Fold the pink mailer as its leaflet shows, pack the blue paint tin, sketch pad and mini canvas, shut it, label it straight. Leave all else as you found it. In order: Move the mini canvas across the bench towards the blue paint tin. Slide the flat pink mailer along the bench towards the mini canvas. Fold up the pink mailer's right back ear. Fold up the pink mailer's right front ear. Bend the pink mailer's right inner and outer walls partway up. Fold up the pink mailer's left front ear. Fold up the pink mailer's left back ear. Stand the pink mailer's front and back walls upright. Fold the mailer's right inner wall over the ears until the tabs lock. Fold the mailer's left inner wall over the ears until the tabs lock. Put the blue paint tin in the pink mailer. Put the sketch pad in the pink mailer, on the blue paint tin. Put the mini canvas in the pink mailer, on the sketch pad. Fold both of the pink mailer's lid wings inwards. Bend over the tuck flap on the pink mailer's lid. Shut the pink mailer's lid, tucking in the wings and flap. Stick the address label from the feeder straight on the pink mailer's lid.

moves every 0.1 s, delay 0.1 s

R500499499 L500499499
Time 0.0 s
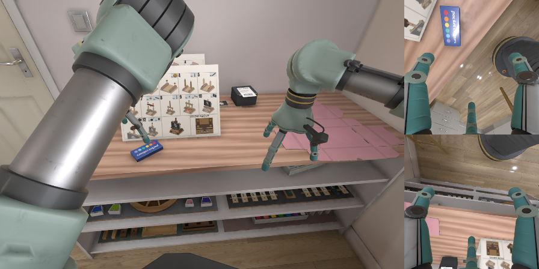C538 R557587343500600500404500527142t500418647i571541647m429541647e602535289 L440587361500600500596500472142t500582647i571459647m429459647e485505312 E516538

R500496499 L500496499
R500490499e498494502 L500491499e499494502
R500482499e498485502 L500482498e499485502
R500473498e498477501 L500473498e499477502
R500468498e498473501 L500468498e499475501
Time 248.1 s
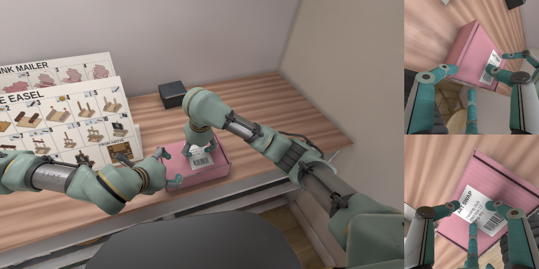C549 R498628347492597525529526408055t500467646i529521648m469521648e564598314 L473623320526576559501438579060t500538646i533481647m467482646e391574289 E492549

R500509499m502497499 L451488491480501494500
Rm501498500 L450489491480501494500
L454489492482501494500
R501498501i500500501 L469492495488500496500
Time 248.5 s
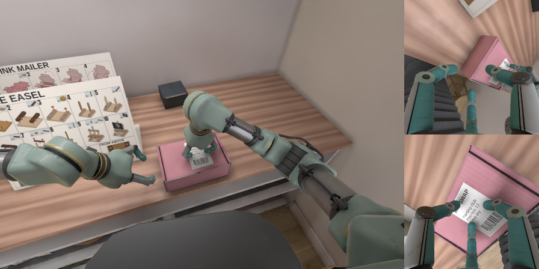C549 R498629347492597525529526408050t500467646i529516646m471517646e564600313 L455619317532586539499459591060t500538646i533481647m467481646e373559274 E492549

R502492498m500499501 L487495498494500498500
R506491483i499501501m500499501
R512493467e522484506
R511499467
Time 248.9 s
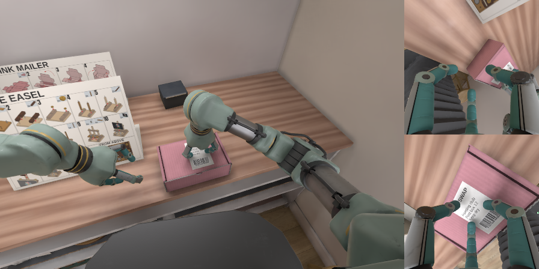C549 R499628344492597524529526408050t500467646i529517647m471516647e566598314 L450618316535588532498467594060t500538646i533481647m467481646e368554265 E492549

R507504480
R502508493m500501500
R501509499
R501506500
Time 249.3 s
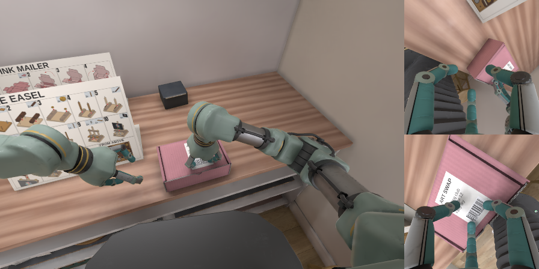C549 R501630338492597525529526408050t500467646i528517647m472516647e571597314 L450618316535588532498467594060t500538646i533481647m467481646e368554265 E492549

R501502500
R501490500
R505476501i501500501
R520466502
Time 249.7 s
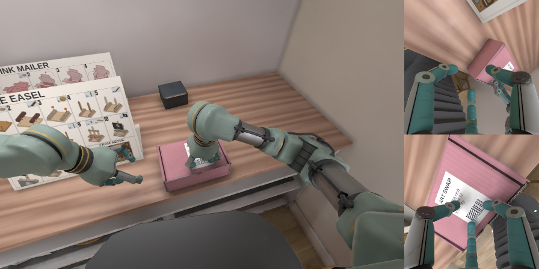C549 R501628338492597524529526408050t500467646i528517647m471517647e571596314 L450618316535588532498467594060t500538646i533481647m467481646e368554265 E492549

R538464501e535470507
R552466501e547474499
R558467502i499500500e551475493
R560467503e552475489
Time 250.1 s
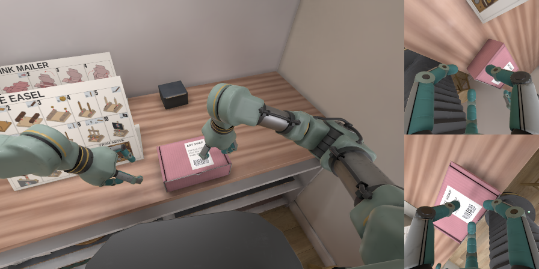C549 R514616338492596525529526408051t500467646i529516647m471517647e582586317 L450618316535588532498467594060t500538646i533481647m467481646e368554265 E492549

R556470503e548477486
R538479501
R518490500 L500499499
hold
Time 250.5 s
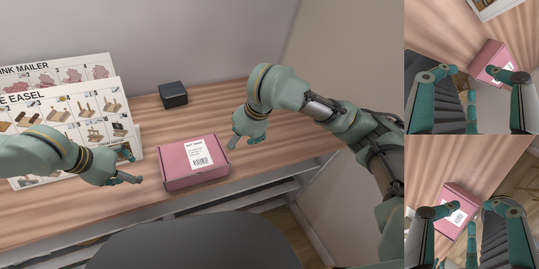C549 R531607339491597525529526408050t500467646i528516647m471517647e599577313 L450618316535588532498467594060t500538646i533481647m467481646e367554265 E492549

hold
hold
hold
hold
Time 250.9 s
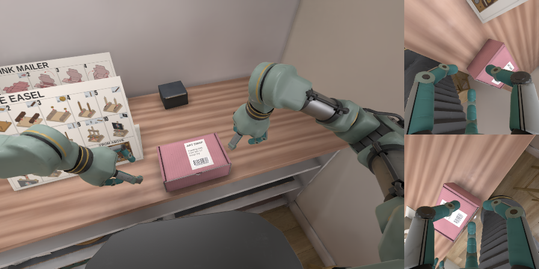C549 R532607340492597525529526408050t500467646i528516647m471517647e600577313 L450618316535588532498467594060t500538646i533481647m467481646e368554265 E492549

L501498498
R501499499 L502498498
hold
hold
hold
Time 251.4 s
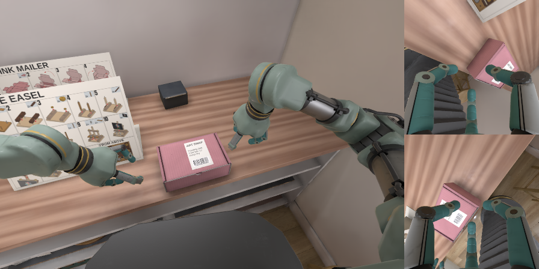C549 R532607340492597525529526408050t500467646i528516647m471517647e600577313 L450618315535588532498467594060t500538646i533481647m467481646e368554265 E492549

hold
hold
hold
hold
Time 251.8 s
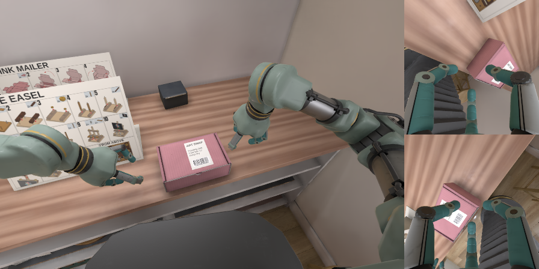C549 R532607340492597525529526408050t500467646i528516647m471517647e600577313 L450618315535588532498467594060t500538646i533481647m467481646e368554265 E492549

hold
hold
hold
hold
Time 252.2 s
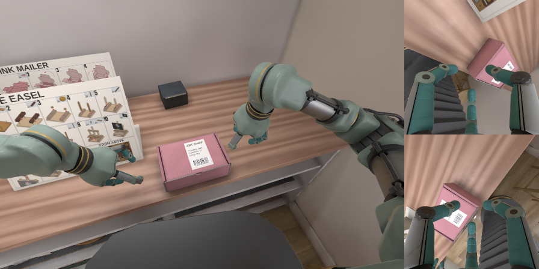C549 R532607340492597525529526408050t500467646i528516647m471517647e600577313 L450618315535588532498467594060t500538646i533481647m467481646e368554265 E492549

done
